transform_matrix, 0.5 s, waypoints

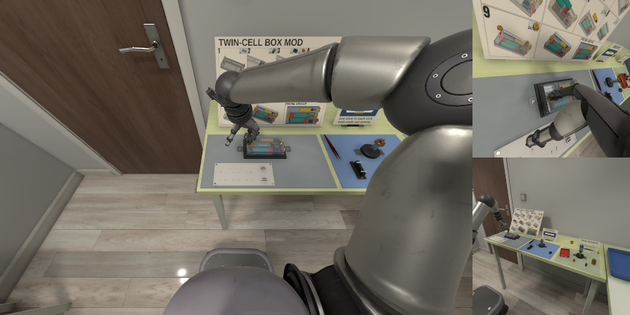R 463 -8 69, -17 28 -94, 49 -80 -33, 80, tips 13 -7 104, 20 85 106, 6 86 105, -8 34 55. Base. Camera 122 0 456, 58 1 -82, 1 -100 0
matrix: 0.853 0.495 -0.167 0.463 0.522 -0.805 0.282 -0.008 0.005 -0.328 -0.945 0.069; gripper: 0.080; thumb: 0.013 -0.007 0.104; index: 0.020 0.085 0.106; middle: 0.006 0.086 0.105; ring: -0.008 0.034 0.055
base: 0.000 0.000 0.000

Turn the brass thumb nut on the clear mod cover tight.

matrix: 0.867 -0.469 0.170 0.503 -0.499 -0.814 0.298 -0.006 -0.001 -0.344 -0.939 0.069; index: 0.020 0.086 0.106; middle: 0.004 0.086 0.106
